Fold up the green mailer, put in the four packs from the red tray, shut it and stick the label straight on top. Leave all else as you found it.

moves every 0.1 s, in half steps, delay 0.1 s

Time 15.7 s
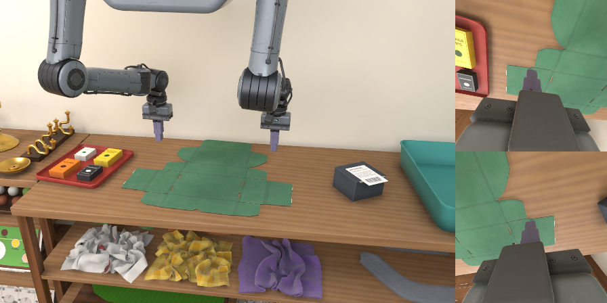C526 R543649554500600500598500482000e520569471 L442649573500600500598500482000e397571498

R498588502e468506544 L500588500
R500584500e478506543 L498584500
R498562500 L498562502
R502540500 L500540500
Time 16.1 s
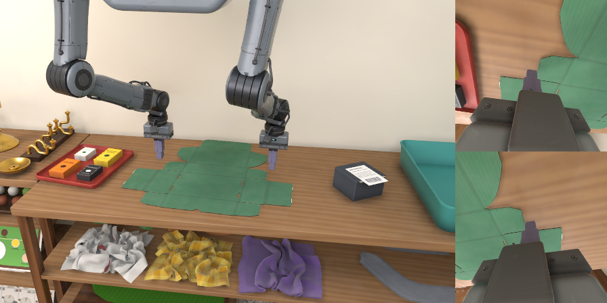C526 R542669555500600499598500482000e514571482 L441669573500600500598500482000e401573505

R502524500 L502524500
R500512500 L500512500
R500506502 L500506500
R500506500 L500506500
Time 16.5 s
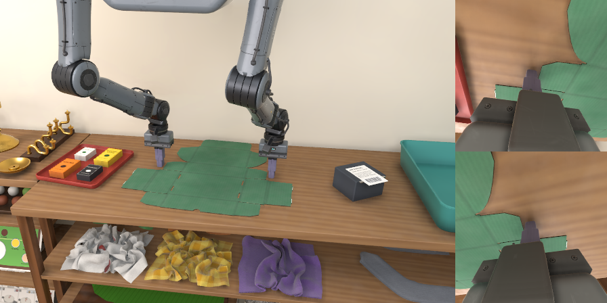C526 R542674555500600500598500482000e515571484 L442674574500600500598500482000e402573506

L500506500
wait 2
R492502500 L508504498
R484500503 L514502497
R480500503 L520500495
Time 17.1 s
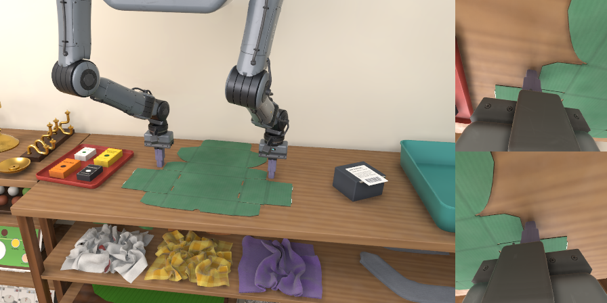C526 R542674555500600500598499482000e515571484 L442674574500600500598500482000e402573506

R488498503 L518500497
R492496502 L510498498
R490492502 L510492498500500498500
R490484502 L510482498
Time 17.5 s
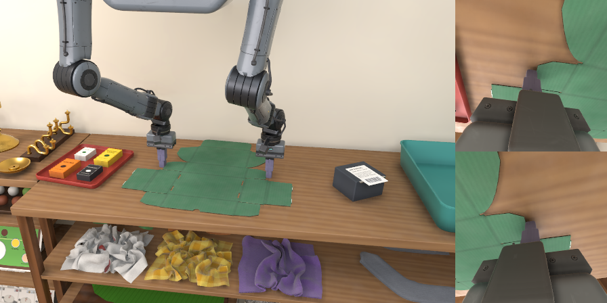C526 R540673556501600500598499481000e514571483 L444674573499600500598501482000e402573507

R490476500 L512474497
R486466503 L516466497
R482460503 L520462497
R476462503 L524460495
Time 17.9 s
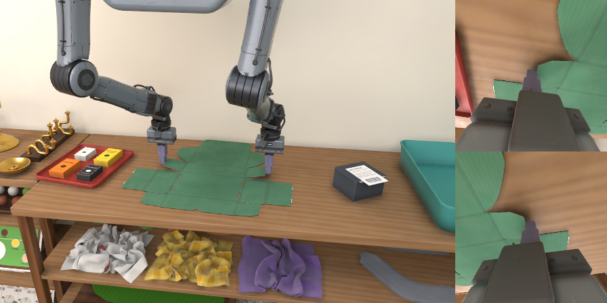C526 R539668556501600500598499481000e515571481 L445668573499600500598501482000e401573505

R474466503 L524464495
R494476500 L506476498
R518492497 L482492503
R532512494 L468512506
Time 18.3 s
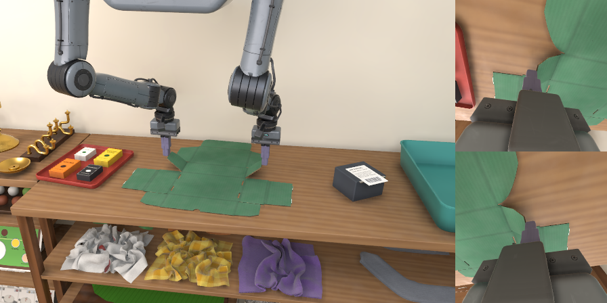C526 R537661556501600500598499482000e516570477 L447661573500600500598500482000e400572503

R530532495 L470532505
R516552497 L484554503
R500558500 L498560500
R488528503 L512528499
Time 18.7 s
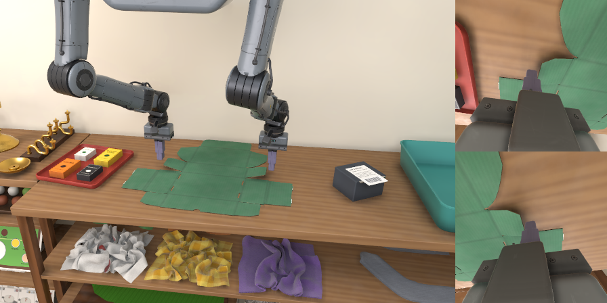C526 R542670555500600500598500482000e514571482 L442670573500600500598500482000e402573505

R480490503 L522488497
R470464503 L530462495
R460452506 L540452492
R440454511 L559454487
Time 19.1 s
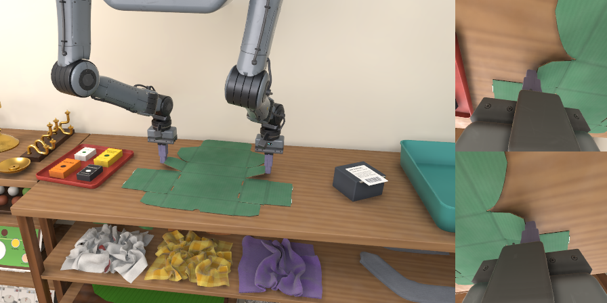C526 R537666556501600500598499482000e515570479 L446666573499600500598501482000e401572505

R425464514 L575464484
R413488514 L585486482
R423504514 L575504486
R433528513 L568528489
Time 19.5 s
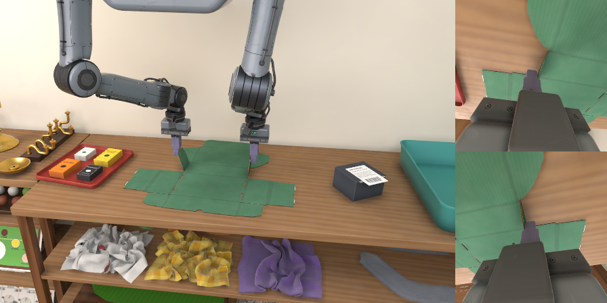C526 R524660558501600500598499482000e516571478 L460660570500600500598500482000e404573507

R444546511 L556546491
R464550506 L534552492
R482544503 L516546495
R494526500 L504526498
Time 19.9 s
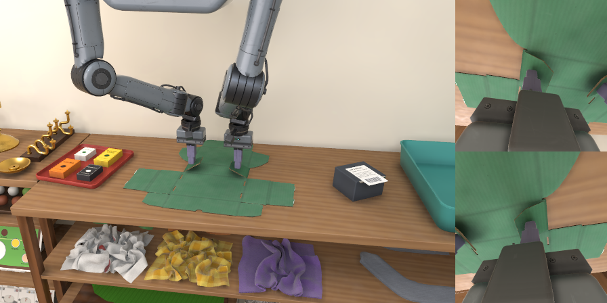C526 R512670561501600500598499482000e511571485 L472670568500600500598500482000e414574514

L500508500
hold
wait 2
R502502500 L498500500
R512488497e515502485 L488486503
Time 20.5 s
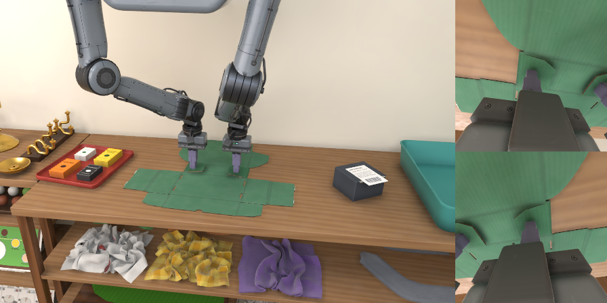C526 R511671561500600500598500482000e510571485 L472672568500600500598500482000e414574514

R526468495e525502473 L474466505
R542440492e530498463 L458440508
R551422488 L446422505
R553426467 L439424489
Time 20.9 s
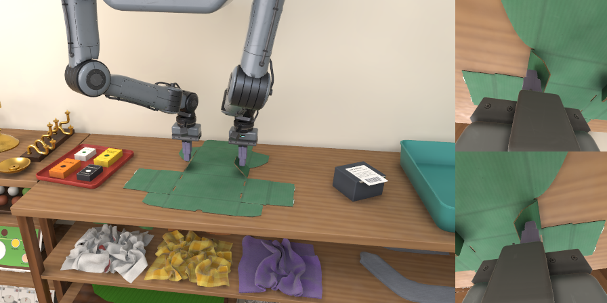C526 R520660559500600500598500482000e517571478 L464660569500600500598500482000e405573508

R545442444 L438440465
R530470416 L441470433
R519494399 L444496413
R515506391 L445506402
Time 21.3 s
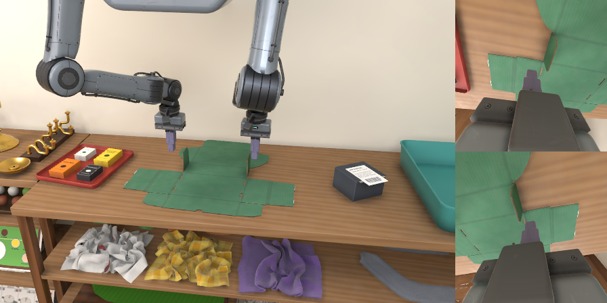C526 R527652546500600500598500482000e520567466 L453652559500600500598500482000e395570499

R515508393 L449506404
R515508395e453442430 L449508406
R515510393e465440436 L449510406
R517520395e483448445 L450520408e446456467
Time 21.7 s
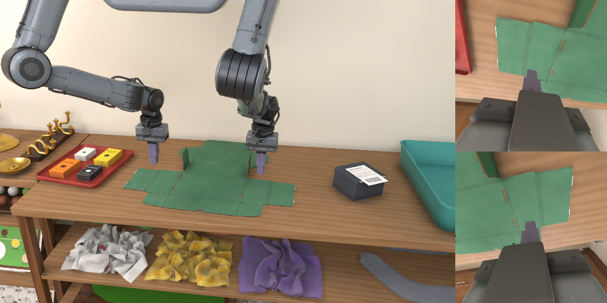C526 R530653522500600500598500482000e509555449 L441654538500600500598500482000e380562487

R518534405e498462458 L452534418
R519558427e505488484 L457560438
R518576449 L466578456
R513568475 L479568479
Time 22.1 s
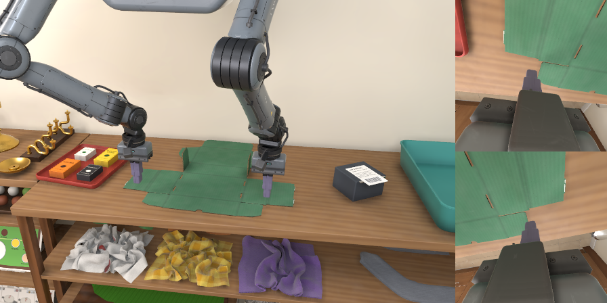C526 R534666502500600500598500482000e508549441 L431666521500600500598500482000e373555480

R508550490 L492548492
R502528496 L498528498
R500514500 L500514500
R500508500 L500508500
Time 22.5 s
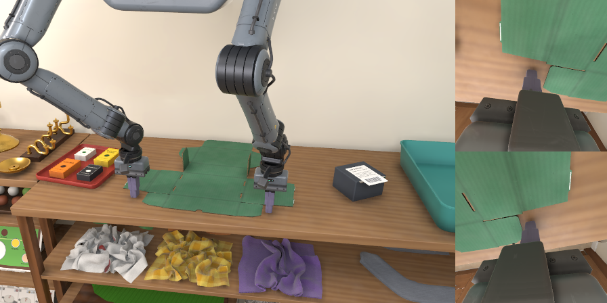C526 R535673500500600500598500482000e510552444 L429674520500600500598500482000e376557481

R500506502 L500506502
hold
hold
R494502500 L520502497
R488500501500498500500 L538502492
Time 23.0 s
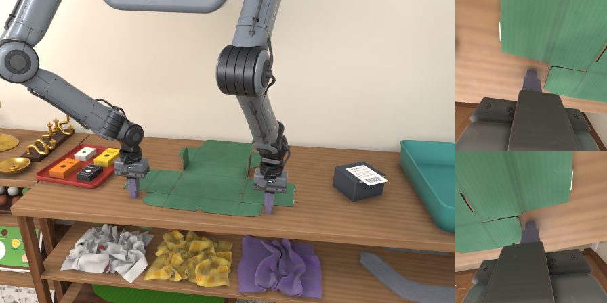C526 R535674500500600500598500482000e510552444 L429674520500600500598500482000e377557481

R484500503 L538502492
R488500503 L516500495
R488500503 L510500500
R490498502 L512500499
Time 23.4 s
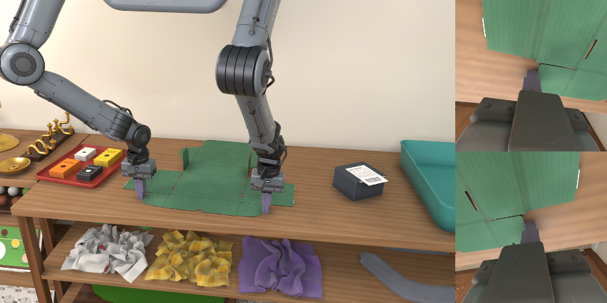C526 R532674501500600500598500483000e510552444 L435674518500600500598500482000e379559481

R492496502 L510496500
R492492502 L512492499
R490484502 L510484498
R488476503 L510474496
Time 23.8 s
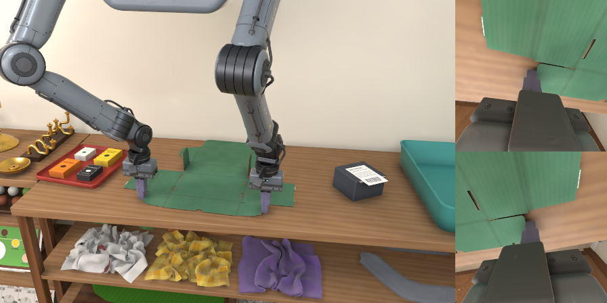C526 R532672501501600500598499482000e509551443 L436673519499600500598501482000e379559481

R484468501 L514466495
R482462503 L518460497
R474462503 L524460495
R474466503 L526464495
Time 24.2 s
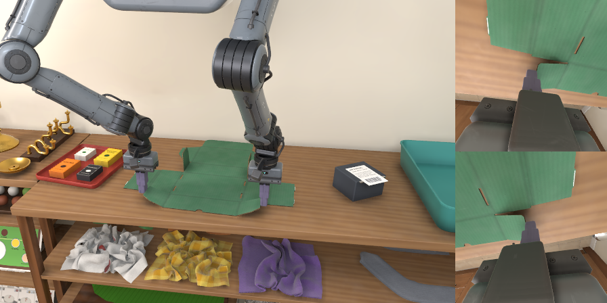C526 R530665501501600500598499482000e507547439 L438665518499600500598501482000e377557481

R494476500 L506476500
R518490497 L482490503
R530512495 L468512506
R528534495 L470532505
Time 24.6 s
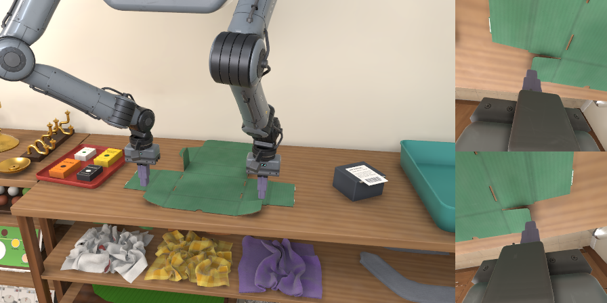C526 R531661501500600500598500483000e507546439 L437661518500600500598500482000e374555479

R516552499 L486552503
R502558500 L500558500
R490530502 L512530499
R480490505 L518490497
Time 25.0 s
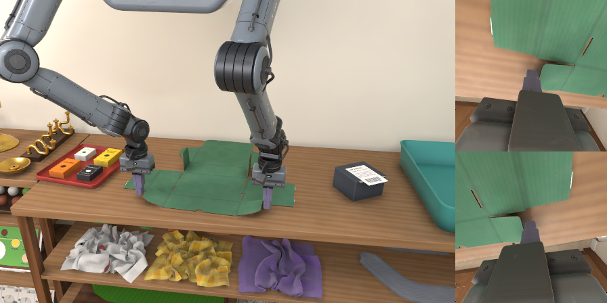C526 R533672501500600500598500483000e510551443 L435672519500600500598500482000e379558480

R468462504 L528462493
R460450506 L540450490e494500506
R440454509 L562452489e505510514
R424466512e505484482 L575464486
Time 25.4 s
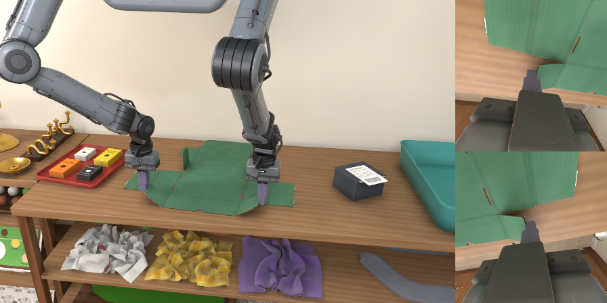C526 R528665502501600500598499482000e508547440 L439665518499600500598501482000e378557481

R413488514e510498494 L587486484
R423504514e496508508 L579504486
R431528513 L568528489
R444548511 L556548491
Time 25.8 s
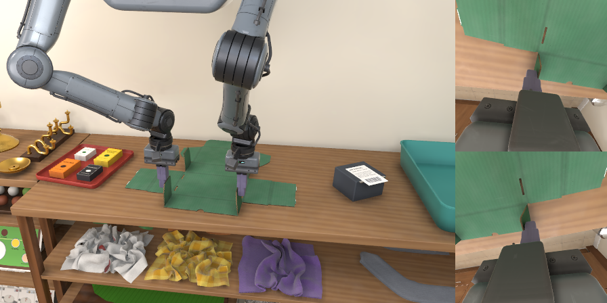C526 R512661504500600500598500483000e507546438 L456661515500600500598500482000e386563485

R466550506 L536550494
R484544503e507522524 L516544497
R494526500e515516511 L504526498
hold
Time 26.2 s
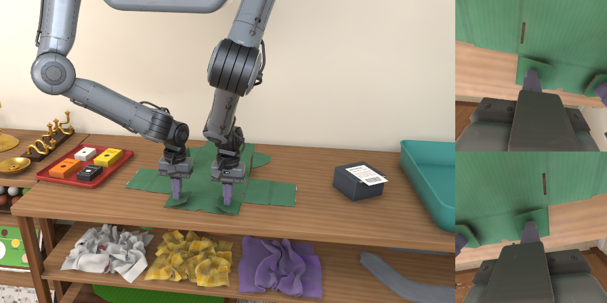C526 R503671506500600500598500483000e507551445 L464672513500600500598500482000e397566486

R500504500
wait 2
R502502500 L500500500
R510490498e516496489 L490488500
R524472497e523488477 L478470503
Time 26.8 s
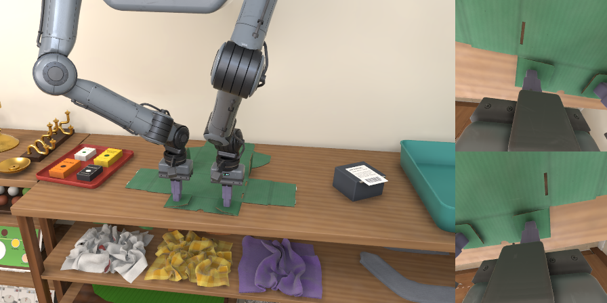C526 R503671506500600500598500483000e507552445 L464671513500600500598500482000e397566486

R538446492 L462446506
R548426492 L450428510
R560424495 L441426517
R570436505 L437434527
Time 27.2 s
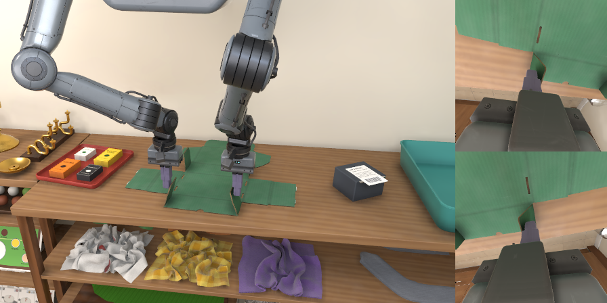C526 R512658504500600500598500483000e512547438 L455659515500600500598500482000e386563485

R581464518 L430462545
R592490530 L427490560
R596502535 L423504566
R594506538 L425508568
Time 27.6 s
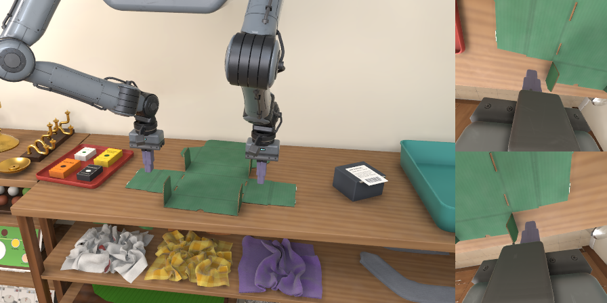C526 R531652509500600500598500483000e514545436 L440652526500600500598500482000e375557482

R594508536 L423508568
R594512538 L423510568
R590524536 L427524564
R582538534 L435540559
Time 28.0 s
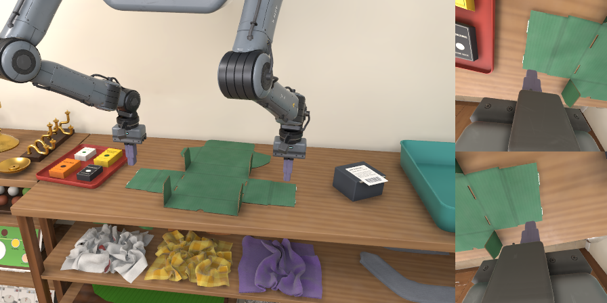C526 R554656518500600500598500483000e512558451 L421656542500600500598500482000e382555474

R559560529 L454560548
R539576522 L472576535
R521564511 L487566519
R506544504 L494544508
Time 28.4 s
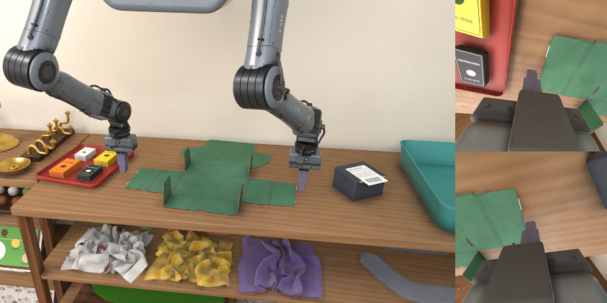C526 R564670523500600500598500483000e521565461 L414670550500600500598500482000e387562482

R500526500 L496524500
R500514500 L498512500
R500508500 L500508500
R500506500 L500506500
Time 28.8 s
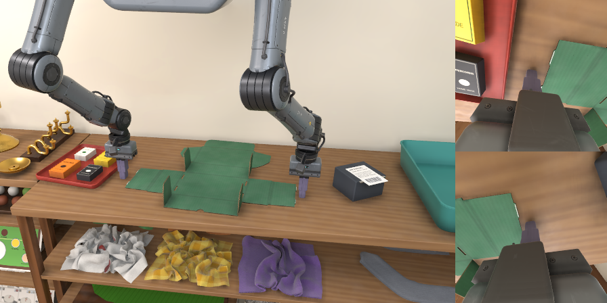C526 R564674523500600500598500483000e523566462 L413674550500600500598500482000e387563484

L500504500
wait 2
R498502500500502500500 L512504503
R496500502 L524502505
R490500502 L530502505
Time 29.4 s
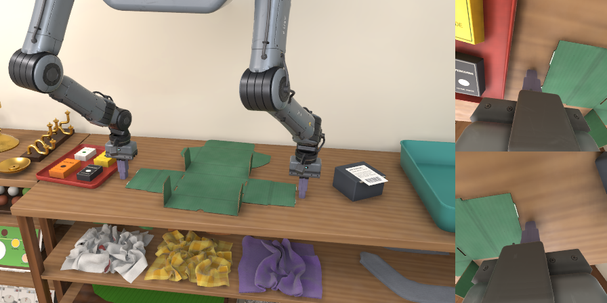C526 R564674523500600500598500482000e523566462 L415674551500600500598500482000e388564485

R488500503 L520502501
R488500503 L516502497
R490500502 L516500497
R488500503 L514500497
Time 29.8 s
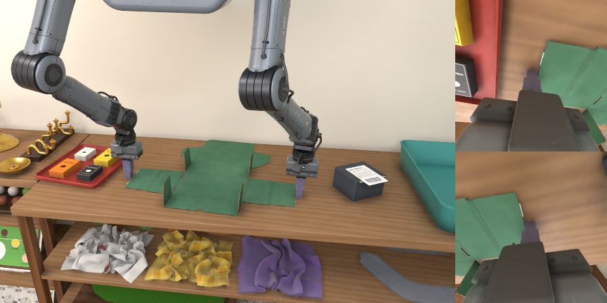C526 R561674524500600500598500482000e523566462 L418674551500600500598500482000e388564485

R490498500 L510500498
R490496500 L510496498
R490492502 L510492498
R490482502 L510482498
